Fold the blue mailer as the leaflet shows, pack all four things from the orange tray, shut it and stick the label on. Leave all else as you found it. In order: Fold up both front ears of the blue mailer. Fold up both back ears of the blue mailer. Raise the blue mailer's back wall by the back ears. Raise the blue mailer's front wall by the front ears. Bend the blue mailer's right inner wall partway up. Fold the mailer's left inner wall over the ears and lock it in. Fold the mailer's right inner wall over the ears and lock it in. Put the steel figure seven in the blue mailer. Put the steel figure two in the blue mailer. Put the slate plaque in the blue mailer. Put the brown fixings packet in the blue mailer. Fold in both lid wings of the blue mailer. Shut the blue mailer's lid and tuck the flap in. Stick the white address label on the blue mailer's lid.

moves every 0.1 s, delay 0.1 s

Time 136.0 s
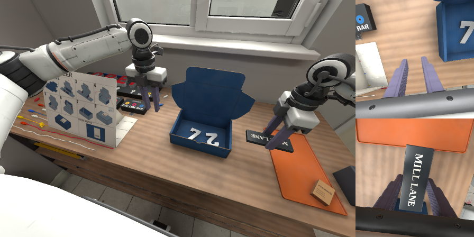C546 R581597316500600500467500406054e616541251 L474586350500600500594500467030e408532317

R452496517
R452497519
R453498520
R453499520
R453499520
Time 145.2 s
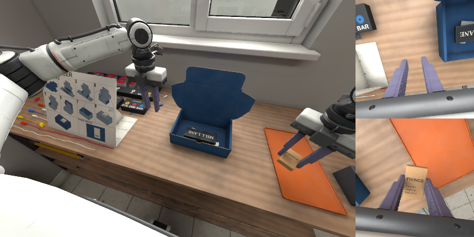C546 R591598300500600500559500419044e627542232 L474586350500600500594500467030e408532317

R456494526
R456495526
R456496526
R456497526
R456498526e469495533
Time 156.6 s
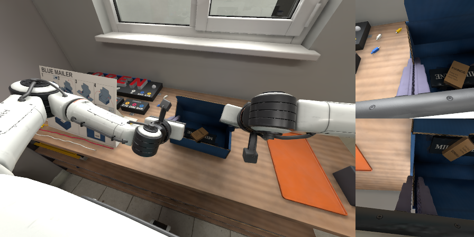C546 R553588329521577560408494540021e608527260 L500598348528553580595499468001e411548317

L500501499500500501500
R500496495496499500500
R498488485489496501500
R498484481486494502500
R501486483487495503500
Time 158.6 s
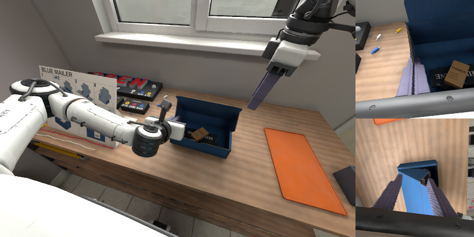C546 R559560330499600506452505412056e598514265 L500597348528553580595499468001e411548317

R473496516497483496500
R462499515499493498500
R453501515
R452502514
R457502512501500500500
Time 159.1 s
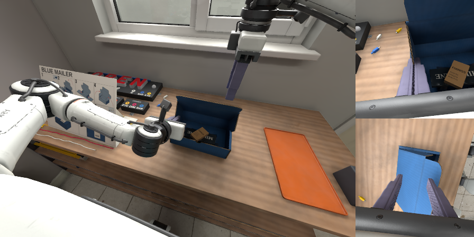C546 R538559339501600503467503406056e576512276 L500597348528553580595499468001e411548317

R467505505
R478509496502500500500
R486517489503500499500
R491525484504500499500
R494533487505500499487
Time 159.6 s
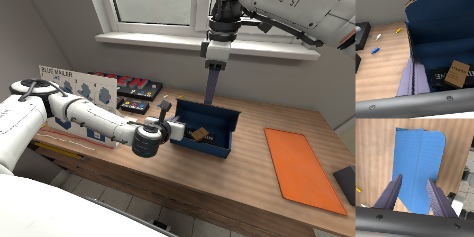C546 R526565336503600507467507406056e574514278 L500598348528552581595499468001e411548317

R498538496506500499500
R502539508507500498500
R506535519508500498500
R507527520507500498500
R505516512
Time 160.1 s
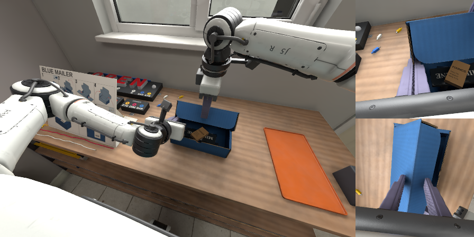C546 R527582340506598518468519407043e579521278 L500598348527553581595499468001e411548317

hold
hold
hold
L501500500500500500512
hold
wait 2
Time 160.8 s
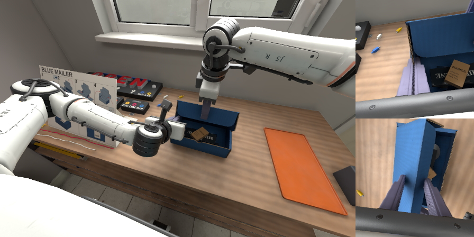C546 R527583340507598519468520407043e579521278 L500598348527553580595499468008e412548317

hold
hold
L498501496496500501500
R501501502 L494502488489501504500
L492501485487501504500
L491501487488501502500
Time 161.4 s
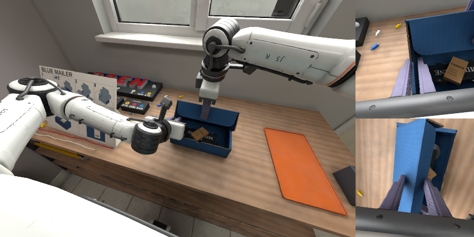C546 R527583340507598519468520407043e579522278 L498598344526562574595499467013e409545317

L488501494490501498500
L484501500493501493500
R501505499504501498500 L480501505494500488500e454495471
R499510495510501496500 L477501508494500485500
R498515491514500495497 L479497507491502487496
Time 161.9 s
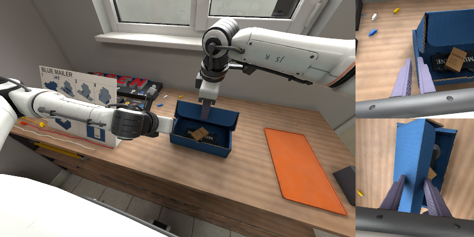C546 R527583340508597521468523408043e580521278 L491598343533569565593486467013e395543309

R498517490515500495496 L486491504484505493500
R498518491514500496509 L492486503479507497494
R498520490513500496500 L495483503477508498500
R497522489512500496500 L494483502476508498495
R497526489511500496500 L494483501476509498500
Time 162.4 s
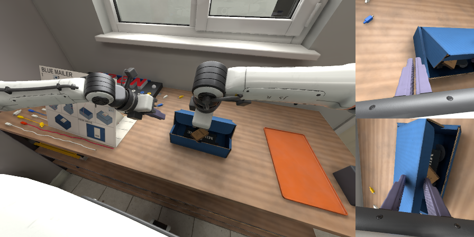C546 R525591335516587547471550418043e583522276 L483593346547580538588464468005e381536297

R497524491508500497500e494506504 L496484500479508498500
R499515495 L498491499488505498500
L500498498
hold
hold
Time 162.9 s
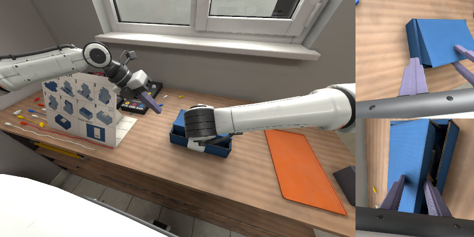C546 R524600331520579558474561425043e581524278 L481586346552585509583453470000e383534299

R499502497491500503508
R498502493482500506521
R497501491478500507500
R497501490478500507529 L500500500
R497501492479500508500
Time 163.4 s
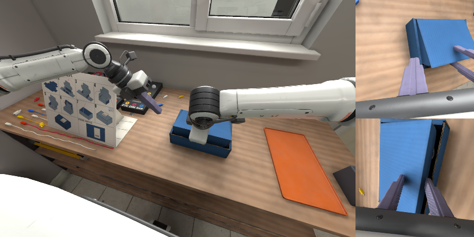C546 R523600329514591540470542414058e583525277 L481586346551585509583453470000e383534299

R497503493480500507500
R498507494483500506500
R498510495486499505500
R499514497491499503500
R500517498495500501500
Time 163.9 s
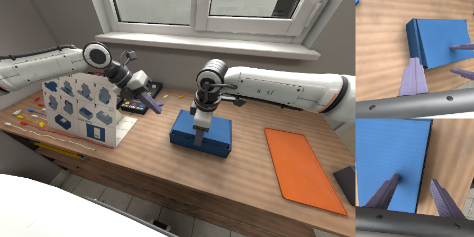C546 R522603326502600506468506406072e582531278 L481586346551585510583453470000e383534299

R500516499
R500513500
R500509500
R500505500500500500492
R501489499504500499500
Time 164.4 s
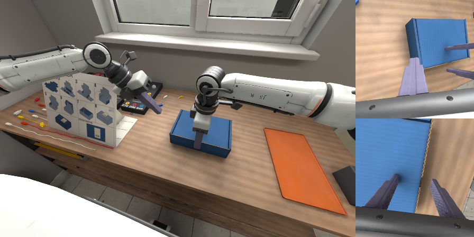C545 R522607326502600505467505406072e582533279 L481586346551585510583453470000e383534300

R503472498508501498488
R509467496509504500500
R517477491506507503486
R529488486503511508500
R538493481501514512500
